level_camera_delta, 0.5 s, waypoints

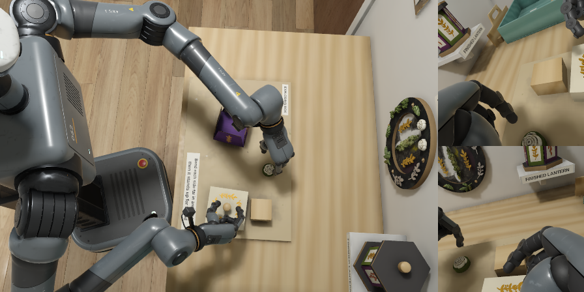R 37 1080 149, 18 68 71, 92 13 -36, 26, tips 17 17 123, 26 75 125, 6 44 75, -13 40 67. L 167 1102 297, -3 100 -3, -54 0 84, 34, tips 16 -12 124, 27 -81 125, 6 -44 75, -13 -40 66. Base. Camera 1181, 1 96 29, 100 -1 0

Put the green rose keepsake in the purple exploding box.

R500500500t500500500i500500500m500500500r500500500 L507507485504507496501t500501500i500500500m500500500r500500500 B500500500
